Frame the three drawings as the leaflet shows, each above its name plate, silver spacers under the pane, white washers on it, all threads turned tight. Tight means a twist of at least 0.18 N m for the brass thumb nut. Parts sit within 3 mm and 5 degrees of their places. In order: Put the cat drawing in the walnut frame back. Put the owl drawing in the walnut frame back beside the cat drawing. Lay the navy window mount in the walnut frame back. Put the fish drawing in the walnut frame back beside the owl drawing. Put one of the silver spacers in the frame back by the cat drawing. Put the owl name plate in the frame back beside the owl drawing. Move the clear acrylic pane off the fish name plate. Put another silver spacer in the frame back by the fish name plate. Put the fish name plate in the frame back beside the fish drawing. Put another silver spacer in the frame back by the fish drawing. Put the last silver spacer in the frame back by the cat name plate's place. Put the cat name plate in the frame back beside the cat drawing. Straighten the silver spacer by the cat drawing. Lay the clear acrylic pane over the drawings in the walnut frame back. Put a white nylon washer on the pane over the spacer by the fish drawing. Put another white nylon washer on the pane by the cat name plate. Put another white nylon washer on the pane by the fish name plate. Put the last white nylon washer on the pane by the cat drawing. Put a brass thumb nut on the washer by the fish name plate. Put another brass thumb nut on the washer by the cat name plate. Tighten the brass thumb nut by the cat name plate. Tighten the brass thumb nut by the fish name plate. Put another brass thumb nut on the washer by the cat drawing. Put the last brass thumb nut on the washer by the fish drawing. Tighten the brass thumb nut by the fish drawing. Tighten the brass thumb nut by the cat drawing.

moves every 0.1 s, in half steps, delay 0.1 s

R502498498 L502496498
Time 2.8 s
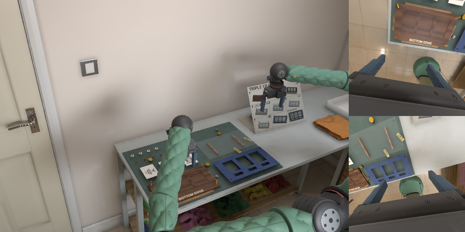C532 R631720619500600500592500539110e756684612 L508734517500600500592500539110e494709395

B501503500
B504509502
B507518504
B510527505
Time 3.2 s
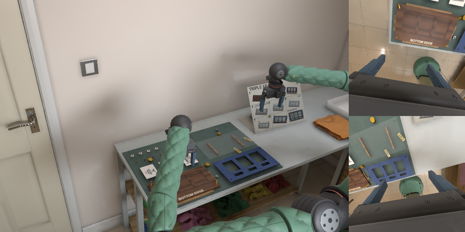C532 R628720619500600500592500539110e754684612 L506734516500600500592500539110e492709394

B514536506
R498496498 B517543508
B519548509
B520553510
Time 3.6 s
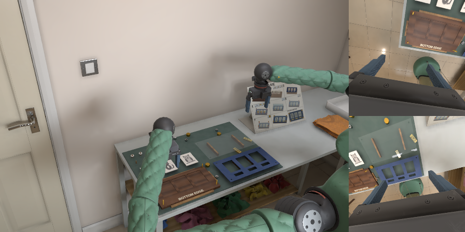C532 R607720617500600500591500541110e735684613 L487734512500600500591500541110e479709390

B521555511
B522557511
B521554510
B519552510
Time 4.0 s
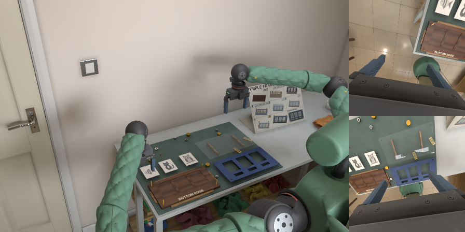C532 R578720614500600500590500543110e707684613 L461734505500600500590500544110e456709384

B517547509
B516542508
B513533507
B510524505
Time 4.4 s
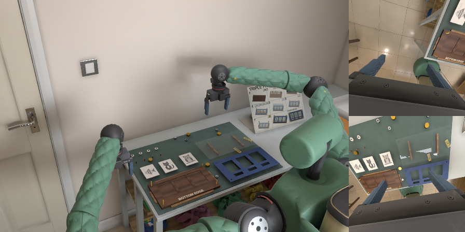C532 R554720610500600500589500546110e682684613 L439734499500600500589500546110e437709377

B506515503
hold
hold
hold
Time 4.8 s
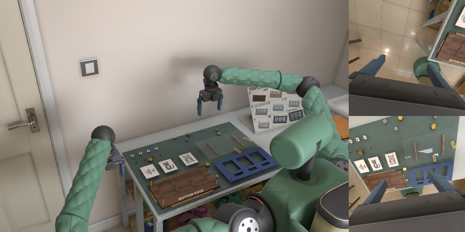C532 R547720610500600500589500546110e673684613 L433734497500600500589500546110e430709374

hold
hold
R500498498 L514510518500500500478
L533518543
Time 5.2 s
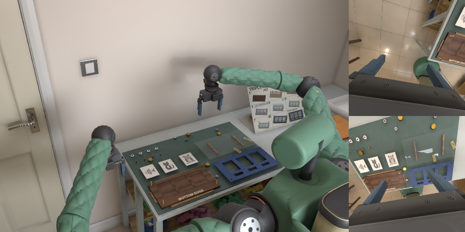C532 R547720609500600500589500546110e672684613 L433734497500600500589500547110e430709374

R506496501 L549530567
L557538582
L561544589
L563544589
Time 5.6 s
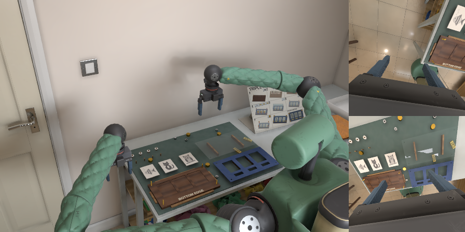C532 R548720610500600500589500546110e672684613 L443742512500600499589500546088e427699385

L561544587
L561544587
L563544589502502500500
L562542591
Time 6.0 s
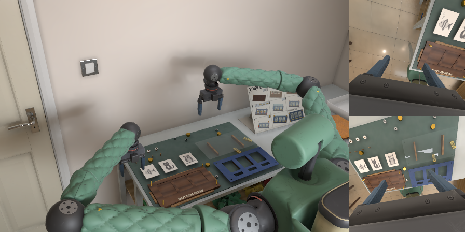C532 R547720609500600500589500546110e672684613 L456752530500600499589500546088e425687405

L561542589e503464628
L561542589e509468630
L561542587e513476629
L561544587e517486629
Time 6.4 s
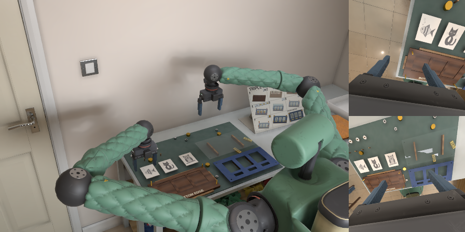C532 R547720610500600500589500546110e672684613 L468761549500600499589501546088e425679430

L561542589e521496632
L561542589e525502630
L561542589e529506627
L559542587e534512624
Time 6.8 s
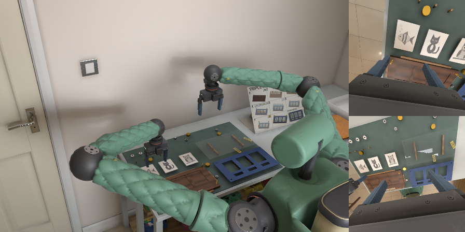C532 R547720610500600500589500546110e672684613 L480771567500600499589500546088e429676455

L554538578e535516614
L549534569e533520599
L539524554e528518578
L527516538502502500500e522518560
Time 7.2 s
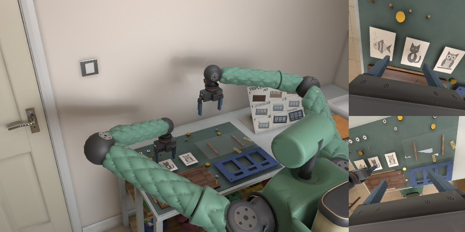C532 R547720610500600500589500546110e672684613 L491780583500600499589500546088e436678476

L513506520
L505500505
hold
hold
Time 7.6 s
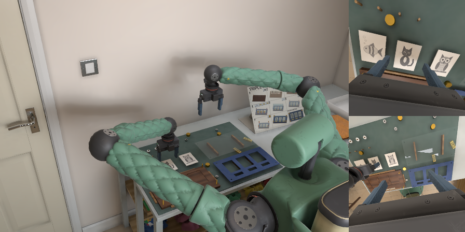C532 R547720610500600500589500546110e672684613 L493782587500600500589500545088e438679483

hold
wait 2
L500494498
L501494496
hold
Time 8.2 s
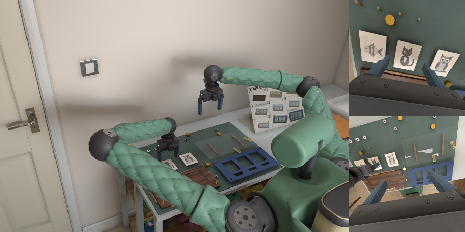C532 R547720610500600500589500546110e672684613 L493781587500600500589500545088e438679483

hold
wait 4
L502512498
L504528497
L504540497
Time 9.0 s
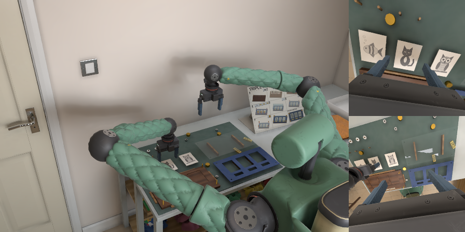C532 R547720610500600500589500546110e672684613 L493783587500600500589500545088e438679482

L504538497e503526523
L503534496e503522521
L502524498e504520519
L500514498e502518514
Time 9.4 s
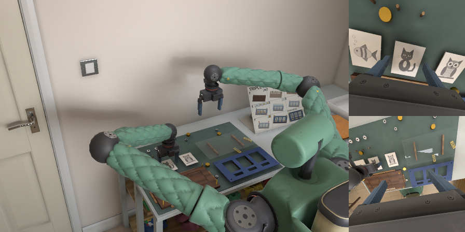C532 R547720610500600500589500546110e672683613 L494791586500600500589500545088e438683485

Le502514512
hold
L502498498500500498484
hold
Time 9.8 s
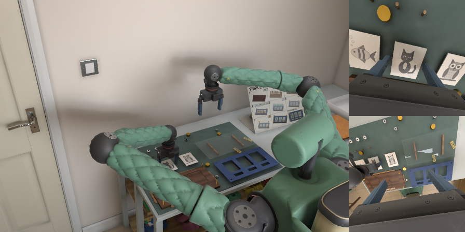C532 R547720610500600500589500546110e672683613 L494792586500600500589500545088e438684485

hold
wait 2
L502496498500498502497
hold
L502496498500500500500
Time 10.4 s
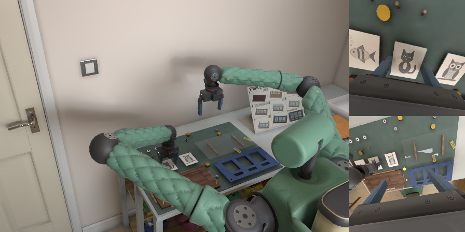C532 R547720610500600500589500546110e672683613 L494793586500600500589500545075e438684485

hold
hold
hold
L500472500
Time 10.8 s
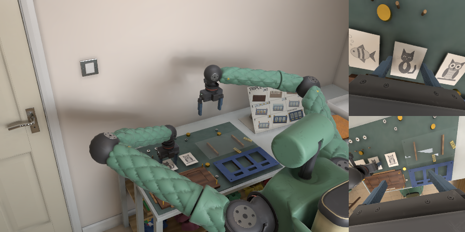C532 R547720610500600500589500546110e672683613 L494792586500600500589500545075e438684485

R500502498500500500478 L501446496
R493520495 L500432472e497476477
R481546489 L502440444e489474458
R468574486 L499464415e478486439
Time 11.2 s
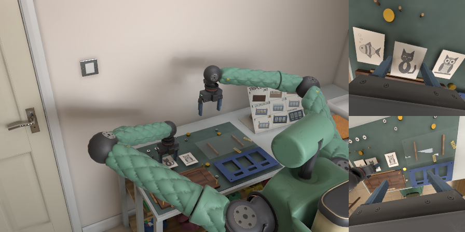C532 R547721610500600500589500546091e672684613 L494784584500600500589500545075e437680481

R460592484 L498490395e471502428
R457600486 L497506387e462534420
R458600484 L497506389e459550414
R458600484 L498504397
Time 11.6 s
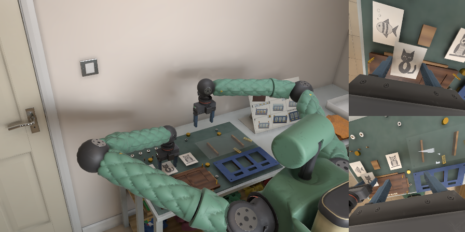C532 R539740607501600500589500546088e664692615 L493781564500600500589500545075e431679464

R458602484 L500502407
R460602484 L501500430
R459600486500502502500e445556503 L502500452
R461594487e449552501 L503500474
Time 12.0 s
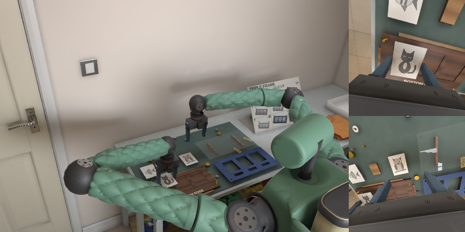C532 R530761604501600500589499546088e655703616 L492782546500600501589499545075e425685447

R467578490e454544498
R475562489 Le503506510
R485542494502500500500
R492512497
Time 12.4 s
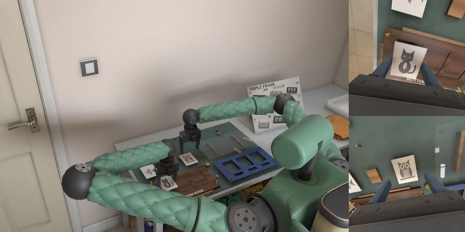C532 R522779601501600499589500546088e647711616 L493783542501600500589500545075e425687444

R501506496
hold
hold
hold
hold
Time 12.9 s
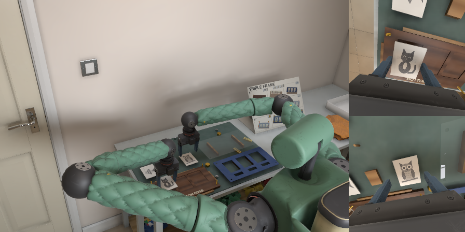C532 R521782601500600500589500546088e646712616 L493782542500600500589500545075e425686444

hold
R504494499
R504492499
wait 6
R504514499 L504514501
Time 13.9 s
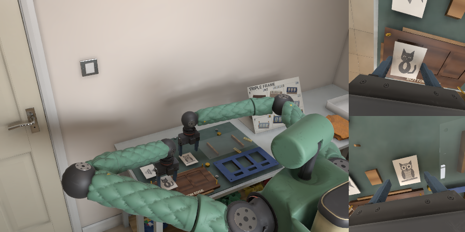C532 R521781601500600500589500546088e646711616 L493782542500600500589500545075e425686444

R504532499 L504532501
R504542501 L502536500
R504540501 L502528500e496530516
R504534499 L502518498e495536509
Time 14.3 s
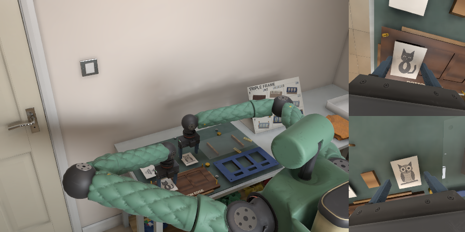C532 R522787601500600500589500546088e646714616 L493788543501600500589500545075e424688446

R504526499 L503512496e495534507
R502512500500500502500 L502506498e497524508
L502502500
hold
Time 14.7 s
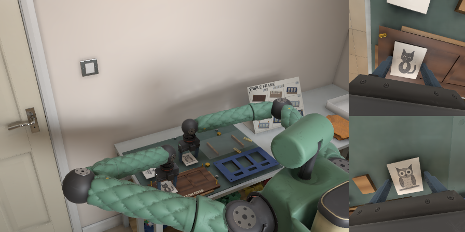C532 R522793601500600500589500546088e646717616 L493791543500600500589500545075e423693446

hold
R502498498500500500484
L502498498
hold
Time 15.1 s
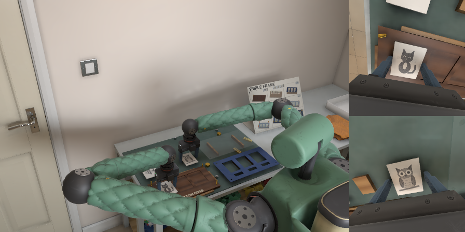C532 R522793601500600500589500546082e646718616 L493792543500600500589500545075e423694446

R502496498
hold
R502496498500500500497
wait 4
L502496500500502502509
hold
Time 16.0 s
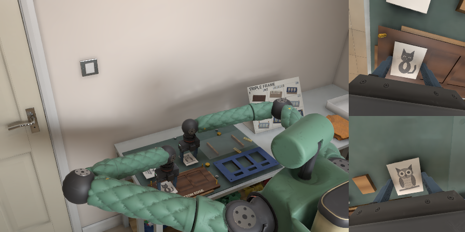C532 R522793601500600500589500546074e646718616 L493792542500600500589500545075e423694446

L502496498500500500500
L502498498
hold
hold
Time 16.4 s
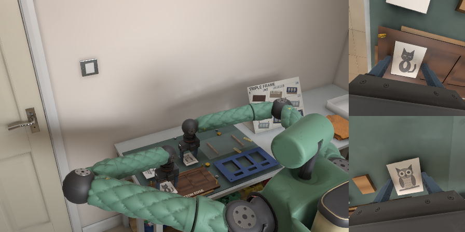C532 R522793601500600500589500546074e646718616 L493792542500600500589500545084e423694446

L502484500
L502460498
R502484500 L498436502500500500505
R502462498 L489422509e505472493
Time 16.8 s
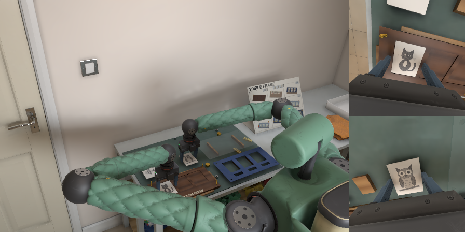C532 R522793601500600500589500546074e646718616 L493789543500600500589500545084e423693445

R499444490 L467422522
R498434471 L441434536
R491448446 L421452548
R485474419 L410458554e503492508
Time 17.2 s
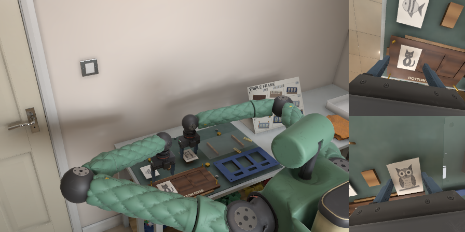C532 R522783599500600500589500546074e646713616 L486774547500600500589500545089e424688441

R483496401 L410462554
R482502395 L412460555
R484502397 L421462550
R484504395 L427466547e506494531
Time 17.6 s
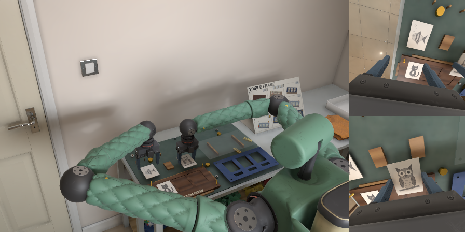C532 R518781580500600500589500546074e638712615 L467766558501600500589499545089e424687442

R485504401 L440472538
R486502411 L458478527
R489500430 L476486515
R493500449 L491492507
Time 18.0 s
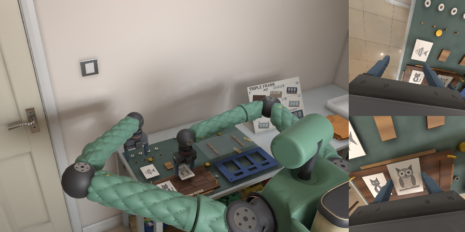C532 R514782560500600500589500546074e628713613 L454761566501600500589499545089e425685445

R496500467
hold
hold
hold
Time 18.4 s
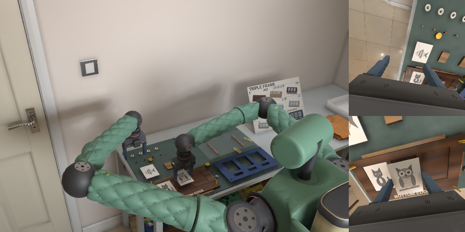C532 R513783553500600500589500546074e623713611 L452760567500600500589500545089e425685445

hold
hold
L502496498
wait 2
R502514498
R502530500
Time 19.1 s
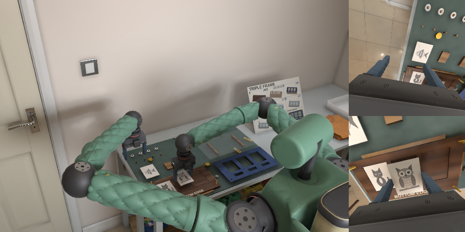C532 R513783553500600500589500546074e623713611 L452760567500600500589500545089e425685445

R502536500
R500528500
R500516498
R502510498
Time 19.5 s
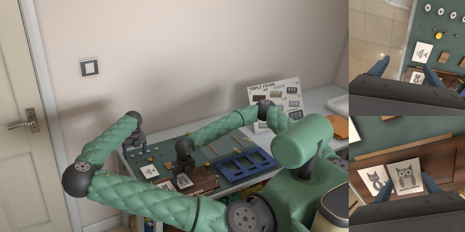C532 R512789553500600500589500546074e623717611 L452761567500600500589500545089e425685445

R502506498
R502504498
R502502498
hold
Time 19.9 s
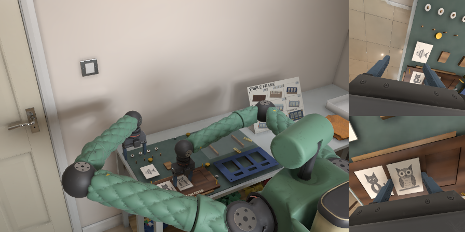C532 R512792553500600500589500546074e623718611 L452760567500600500589500545089e425685445

hold
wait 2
R502496500500500500509
hold
hold
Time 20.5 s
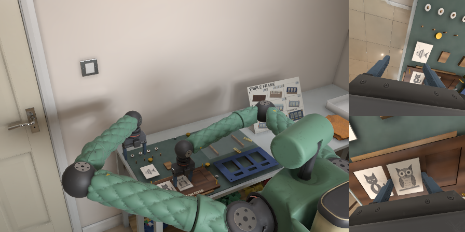C532 R512792553500600500589500546082e622718611 L452761567500600500589500545089e425685445

R502498498
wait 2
R502484498 L510506503
R502460498 L523522509
R510438503500500502460e506466501 L540542516
